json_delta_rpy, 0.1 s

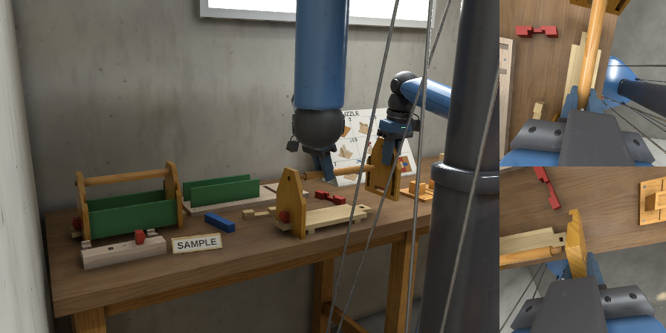R 337 -220 174, 14 0 -99, 3 -100 0, 18. L 355 -6 148, 1 -34 -94, -100 -4 0, 20. Base. Camera -584 664 457, 88 -41 -24, -42 -91 0

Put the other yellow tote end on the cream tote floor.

{"right": {"position": {"x": 0.1, "y": 1.8, "z": -2.4}, "grip": 0.00}, "left": {"position": {"x": -0.4, "y": 1.3, "z": 0.3}, "rotation": {"roll": -0.3, "pitch": -0.2, "yaw": 0.0}, "grip": 0.00}}
